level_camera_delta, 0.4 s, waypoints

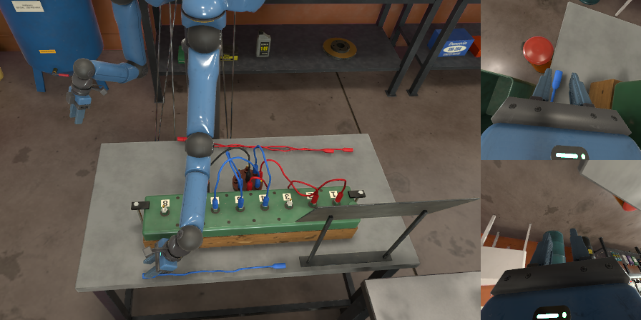R -611 1104 1043, -33 91 -27, 64 0 -77, 36. L -239 1174 450, -63 77 -12, -19 0 98, 36. Base. Camera 2038, 4 79 61, 100 -5 0

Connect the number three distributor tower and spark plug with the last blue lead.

R500500500 L502532496499497502500 B500500500
